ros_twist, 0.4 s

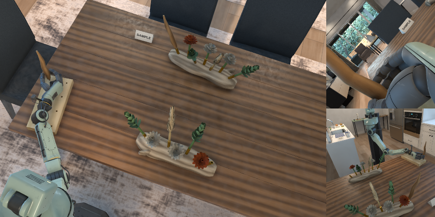R 408 741 106, 18 98 -9, 98 -18 0, 28, tips 20 30 149, 31 76 150, 8 78 150, -13 48 79. Camera 146 -364 1746, 35 31 -89, 78 -62 9

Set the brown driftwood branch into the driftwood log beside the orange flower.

twist: {linear: {x: 0.000, y: 0.000, z: 0.000}, angular: {x: 0.00, y: 0.00, z: 0.00}}
gripper: {position: 0.011}
thumb: {thumb_x: -0.001, thumb_y: 0.021, thumb_z: -0.005}
index: {index_x: 0.000, index_y: 0.000, index_z: 0.000}
middle: {middle_x: -0.003, middle_y: -0.010, middle_z: -0.002}
ring: {ring_x: 0.000, ring_y: 0.000, ring_z: -0.007}
